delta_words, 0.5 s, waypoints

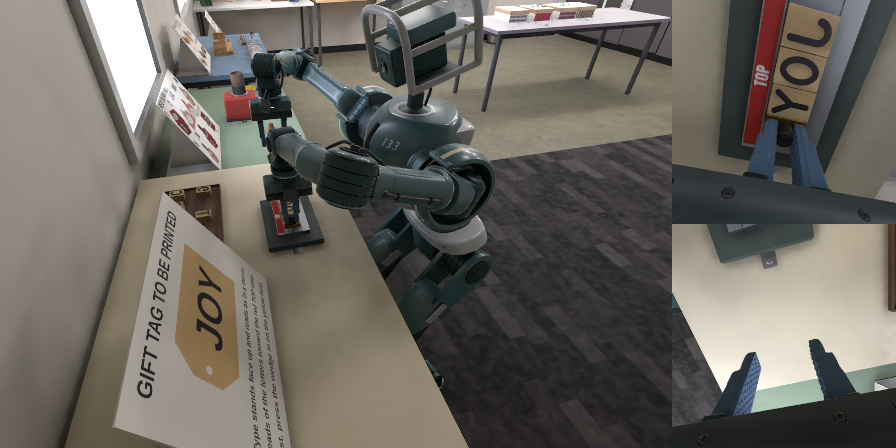R -188 478 1037, -1 100 0, -97 -1 -25, 50. L -122 573 784, 0 100 0, 97 0 25, 15. Base. Camera 1463, -1 60 80, 100 1 0

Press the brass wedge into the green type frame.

R tipaway 0 L down 13 close 7 B500500500
